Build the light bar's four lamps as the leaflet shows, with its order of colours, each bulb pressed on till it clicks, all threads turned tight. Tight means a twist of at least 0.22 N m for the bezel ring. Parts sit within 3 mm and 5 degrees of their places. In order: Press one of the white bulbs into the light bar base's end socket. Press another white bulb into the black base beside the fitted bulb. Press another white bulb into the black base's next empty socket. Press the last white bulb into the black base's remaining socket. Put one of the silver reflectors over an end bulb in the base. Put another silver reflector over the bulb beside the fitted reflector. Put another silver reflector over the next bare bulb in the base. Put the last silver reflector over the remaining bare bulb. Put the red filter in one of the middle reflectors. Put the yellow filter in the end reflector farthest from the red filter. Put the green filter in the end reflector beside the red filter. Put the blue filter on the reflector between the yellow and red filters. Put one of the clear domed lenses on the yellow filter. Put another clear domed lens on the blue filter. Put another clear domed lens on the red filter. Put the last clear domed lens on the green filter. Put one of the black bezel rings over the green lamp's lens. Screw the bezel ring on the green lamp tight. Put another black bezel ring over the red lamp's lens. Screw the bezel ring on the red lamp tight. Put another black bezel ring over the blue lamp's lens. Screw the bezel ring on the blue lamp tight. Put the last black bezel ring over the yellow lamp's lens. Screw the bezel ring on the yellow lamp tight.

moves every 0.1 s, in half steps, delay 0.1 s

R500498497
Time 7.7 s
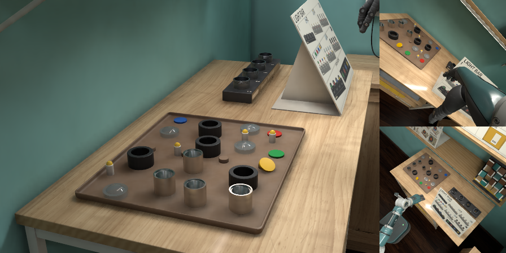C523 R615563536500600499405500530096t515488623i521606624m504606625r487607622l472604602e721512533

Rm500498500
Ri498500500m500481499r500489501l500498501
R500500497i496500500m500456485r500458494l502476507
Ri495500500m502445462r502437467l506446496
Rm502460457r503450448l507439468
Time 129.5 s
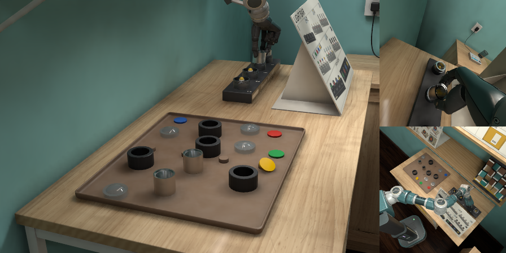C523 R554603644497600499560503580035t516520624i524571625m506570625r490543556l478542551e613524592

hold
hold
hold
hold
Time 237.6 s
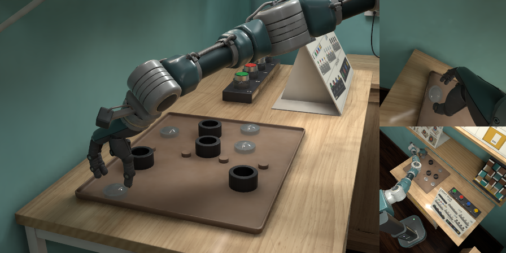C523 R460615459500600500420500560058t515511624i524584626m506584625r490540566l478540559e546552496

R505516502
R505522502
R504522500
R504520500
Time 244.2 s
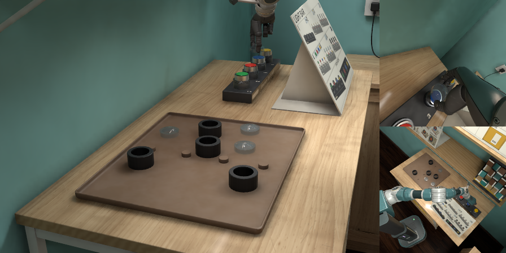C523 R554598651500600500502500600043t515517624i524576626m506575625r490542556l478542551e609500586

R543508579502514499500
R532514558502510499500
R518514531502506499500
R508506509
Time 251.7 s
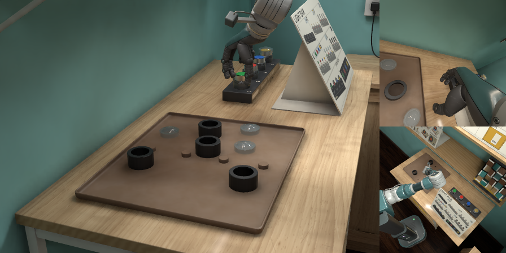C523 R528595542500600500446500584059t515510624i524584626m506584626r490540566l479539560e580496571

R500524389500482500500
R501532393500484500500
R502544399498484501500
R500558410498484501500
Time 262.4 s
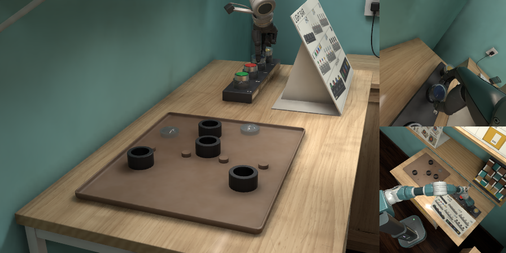C523 R554606644500600500524500597044t515515625i524575625m506574625r490543556l478542550e596499582

Rt501512498i499494499m500495499
Rt500504500i500498500m500498500
Rt500499500i500501500m500501500
Rt500499500i500501500m500501500
Rt500498500i500502500m500502500
Rt500498500i500502500m500502500
Rt500495500i500506500m500507500r500499501l500499501
Rt500496500i500506500m500507500r500499502l500499503
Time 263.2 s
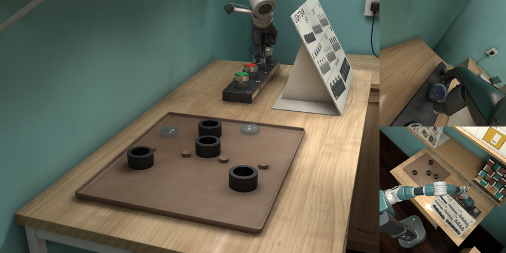C523 R554606644500600500524500597051t515512625i525579625m507578625r490543556l478541551e596499582

Rt500498500i499505500r500498506l501498506
Rr500499504
Rr500497504
Rr500498503l500500502
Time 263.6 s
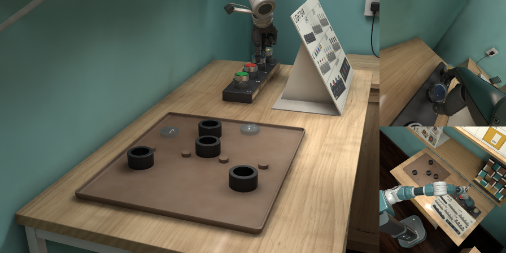C523 R554606644500600500524500597058t515510625i524583625m507583625r490540561l479539556e596499582

Rr500499503l500500502
hold
Rr500500502l500500502
R500496496r500501502
R500480496e512498503
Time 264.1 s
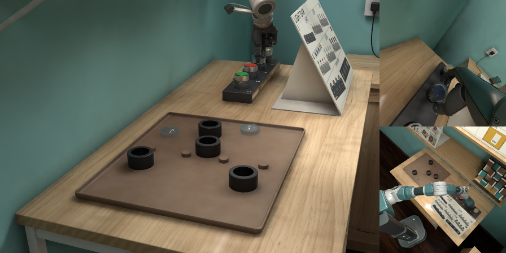C523 R554606644500600500524500597058t515510625i524583625m507583625r490539565l478539559e596499582

R500462489501498502500e518484501
R495452467501490502500
R485454441500484500500
R475464417500482500500
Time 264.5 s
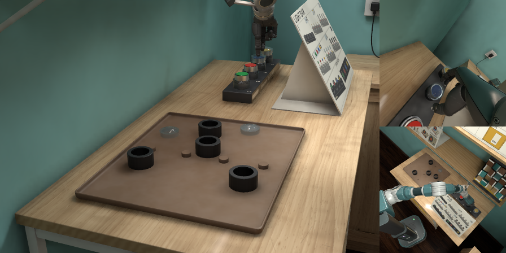C523 R552597638500600500518500598058t515510625i524583625m507583625r490540566l478539560e600491580

R469476402500482500500
R468486396500482500500
R470492395500482500500
R470496395500480500500
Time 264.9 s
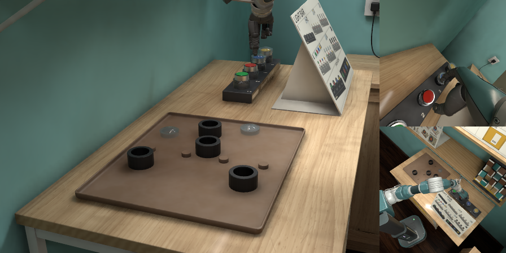C523 R546594618500600501505499600058t515510625i524583625m507583625r490540566l478539560e598483575

R467498394498480501500
R467498394498482501500
R467500394500482500500e482504495
R467500394500482500500
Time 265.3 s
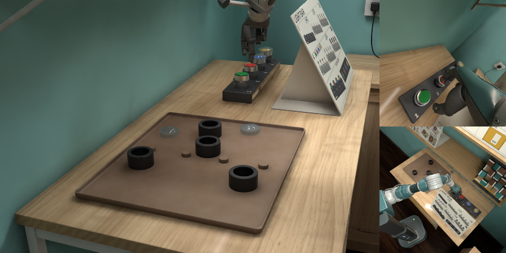C523 R539594596500600501492499600058t515510625i524583625m507583625r490540566l478539560e595481572

R465500395498480501500
R459498400500480500500
R449500407500482500500
R437502414500482500500
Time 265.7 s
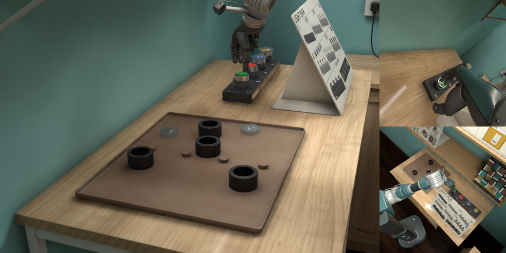C523 R530594576500600501478499598058t515510625i524583625m507583625r490540566l478539560e589484570

R426502421498482501500
R423504424500482500500
R424506426500482500500
R423510424500480500500
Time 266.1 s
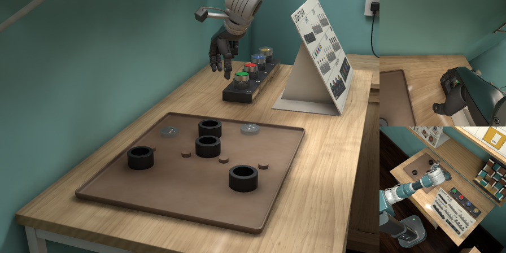C523 R514595560500600500466500594058t515510625i524583625m507583625r490540566l478539560e578492568

R424512426501480502500
R424518426501482502500
R427522427498482501500
R428530429498482501500
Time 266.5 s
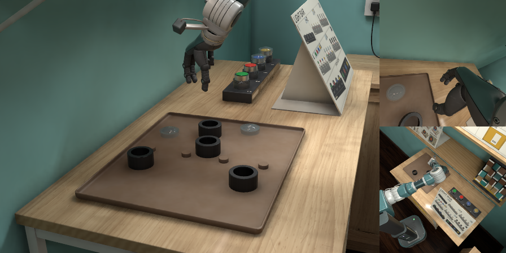C523 R498599544501600500453500588058t515510625i524583625m507583625r490540566l478539560e567506565

R432540434501482502500
R441554440501482502500
R453562453499482503500
R472560471499484503500
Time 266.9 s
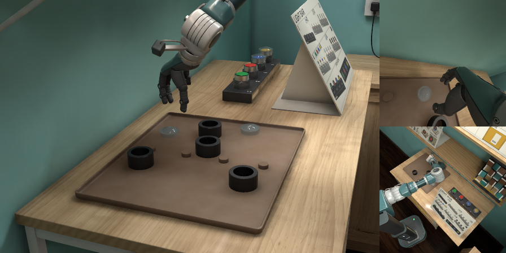C523 R485609532501600500442500582058t515510625i524583625m507583625r490540566l478539560e559524559

R489548485501488502500
R498526496
hold
hold
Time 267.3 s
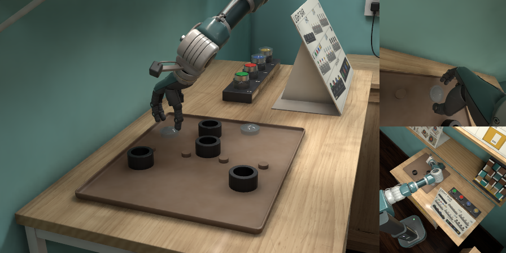C523 R483616530500600500438500578058t515510625i524583625m507583625r490540566l478539560e557529557

hold
hold
hold
R506498504
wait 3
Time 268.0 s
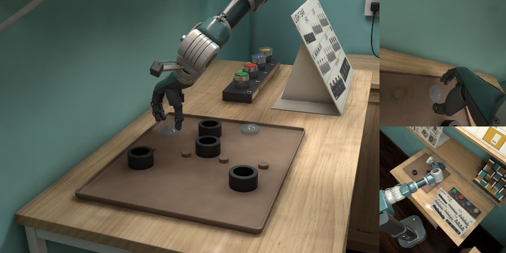C523 R484616531500600500438500579058t515510625i524583625m507583625r490540566l478539560e558528557

R503504501
R503510503
R503520503
R503524501
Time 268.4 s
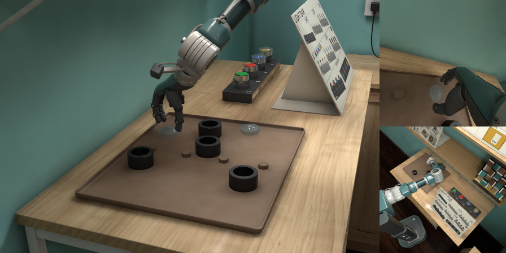C523 R484618531500600500438500579058t515510625i524583625m507583625r490540566l478539560e557529557

R502522499
R504516498
hold
R503500501
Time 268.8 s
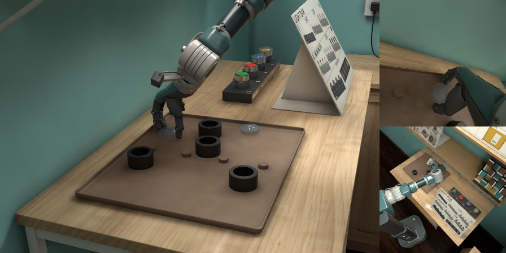C523 R484622531500600500438500579058t515510625i524583625m507583625r490540566l478539560e557531556

R503498501
hold
Rt500503500i500497500m500497500
Rt500505500i500495500m500495500
Ri500495500m500495500
Rt500504500i500495500m500495500
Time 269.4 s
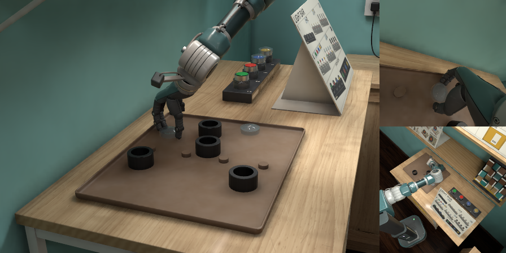C523 R484622531500600500438500579051t515513625i524579625m506579625r490540566l478539560e557531556

Rt500504500i500495500m500495500
Rt500504500i500495500m500495500
Rt500500499i500498500m500495500
Rt500503500m500499500
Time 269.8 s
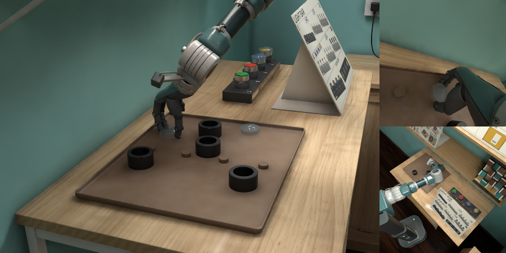C523 R484622531500600500438500579046t515514625i524575626m506574626r490540566l478539560e557531556

Rt500510499i500497499m500497499r500500498l501500498
Rt501516498i499494499m500495498r500500497
Rt501516498i499493499m500494498r500500497l501500497
Rt501516498i499491499m500492498r500500497
Rt501515498r500500497l501500498
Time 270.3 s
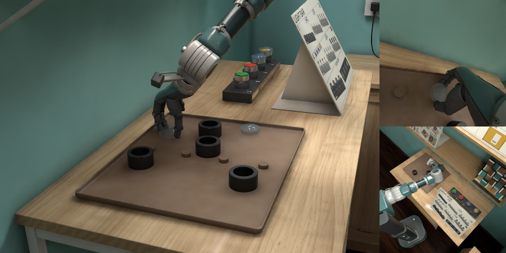C523 R484622531500600500438500579043t515516624i523575625m507574625r490540563l479539557e557531556

Rr500500497l500500498
Rr500500497l500500498
R503494501
R507480506500502500500r500501497l500501498
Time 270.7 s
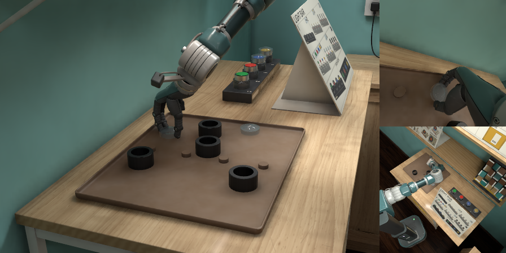C523 R484622531500600500438500579043t515516624i524574626m507574625r490540560l479539554e557531556

R513464516500506500500
R531454541498512501500
R548456566498516501500r499501499l500501498
R560462583500518500500
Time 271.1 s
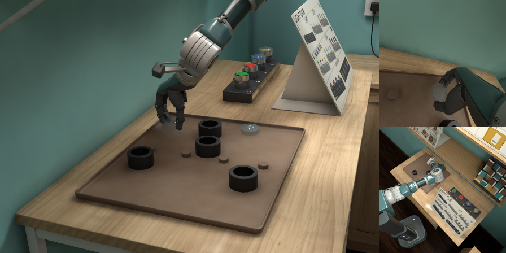C523 R487615537500600500443500582043t515516624i524574626m507573625r490541557l479540552e560520560

R565468590500518500500e534422522
R566474591499518498500r500501499
R567476593499518498500
R567478593502518499500
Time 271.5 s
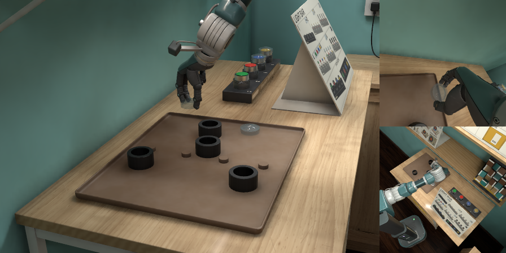C523 R500609555500600499454500589043t515516624i524574626m507573625r490542556l478541551e568503564

R567478593502518499500
R566480591500518500500
R566478591499518498500
R566478591499518498500
